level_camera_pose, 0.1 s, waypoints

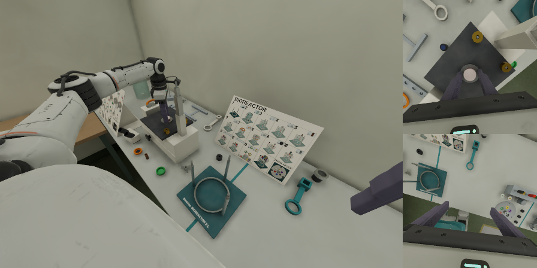R 287 204 36, 0 100 0, 81 0 -59, 128. L -189 421 600, 0 100 1, 11 1 -99, 48. Base. Head 36 42. Camera 1364, 0 67 74, 100 0 0
R572551259500600500581500441128 L453605400500600501511501401048 B500500500 E500500

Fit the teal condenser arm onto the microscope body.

R574554262 L453603400499600500511500401048 E499500
